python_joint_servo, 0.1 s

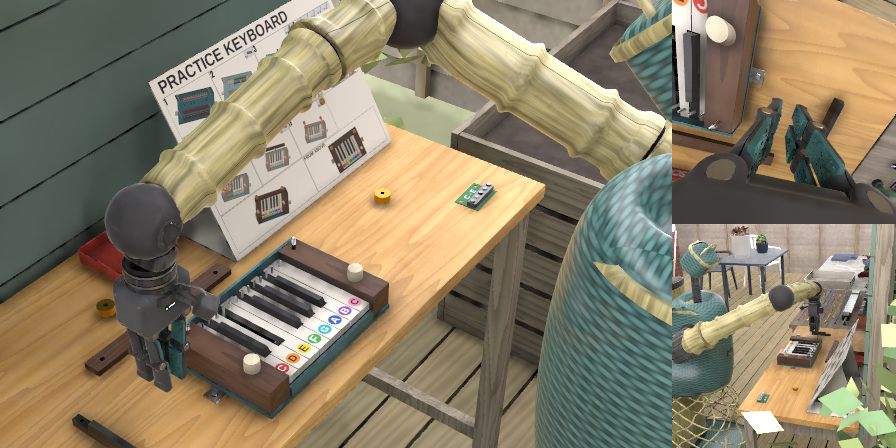R joints 118 -9 78 86 -62 -77 90, 564 369 80, 1 0 -100, 0 100 0, 16. Torso joints 429. Camera -189 1017 1049, 47 -64 -61, -80 -60 0
arm.servo_j([2.052, -0.161, 1.359, 1.509, -1.077, -1.336, 1.564])
arm.gripper.move(0.016)
torso.move(0.429)

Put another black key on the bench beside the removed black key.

arm.servo_j([2.075, -0.050, 1.359, 1.644, -1.074, -1.329, 1.582])
